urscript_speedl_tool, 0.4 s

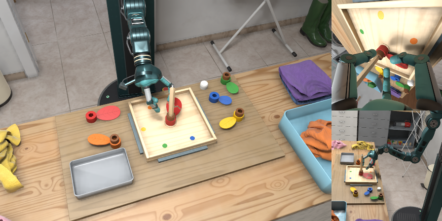R 0 865 717, 39 86 -34, 25 26 93, 44, tips 0 -37 152, 15 9 138, -32 18 152. Camera 966, 2 78 62, 100 -3 0

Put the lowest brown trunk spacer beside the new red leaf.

speedl(in_tool([-0.028, -0.016, 0.023, 0.00, 0.00, 0.00]), a=5)
rq_move(179)
set_thumb([0.000, 0.000, 0.000])
set_index([0.000, 0.000, 0.000])
set_middle([0.000, 0.000, 0.000])
